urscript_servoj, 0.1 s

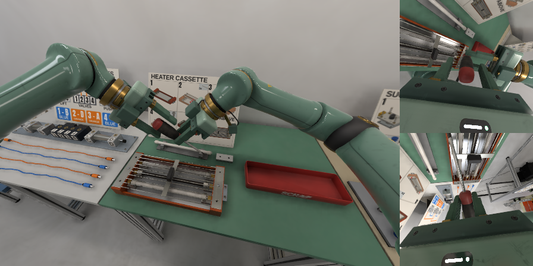R joints 86 33 -67 110 -107 76 144, 462 12 195, 3 71 -71, -100 5 1, 26. L joints 93 40 -67 107 134 -86 88, 469 51 229, -4 -66 -75, -3 -75 66, 60. Torso joints 282. Base. Head -8 43. Camera 172 -11 472, 73 -10 -68, -13 -99 0
servoj([1.4925, 0.5788, -1.1625, 1.9265, -1.8622, 1.3295, 2.5204]) # right
rq_move(194) # right
servoj([1.6276, 0.7025, -1.1770, 1.8590, 2.3422, -1.4969, 1.5309]) # left
rq_move(116) # left
set_torso([0.282])
set_base([0.000, 0.000, 0.0000])
set_head([-0.1320, 0.7458])

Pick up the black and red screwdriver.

rq_move(255) # right
servoj([1.6114, 0.6914, -1.1823, 1.8650, 2.3101, -1.4763, 1.5314]) # left
set_base([0.000, 0.000, 0.0005])
set_head([-0.1295, 0.7465])
